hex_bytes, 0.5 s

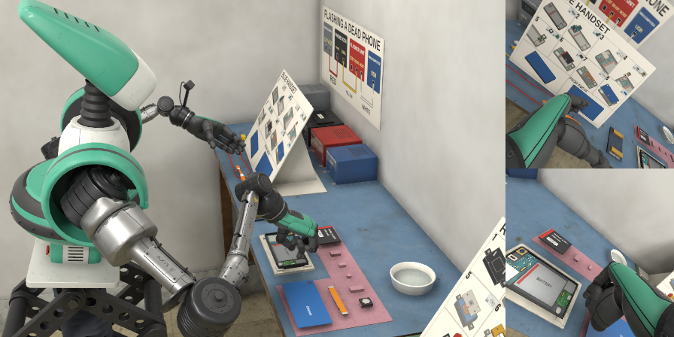R 79 789 1236, 0 100 1, 98 -1 20, 0, tips 21 44 80, 18 47 124, 6 44 75, -10 40 66, -22 39 60. L -101 700 1700, 52 42 -74, -69 -30 -66, 96, tips 15 12 123, 21 -106 124, 4 -106 125, -13 -107 122, -28 -104 102. Base. Camera 842, -2 42 91, 100 4 0

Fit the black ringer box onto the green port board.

8008008008008008006F07B859AA2C7E0AD27F8800800800800800800800800800800800800800800800000800800800800800800800800800800800800800800800800800800
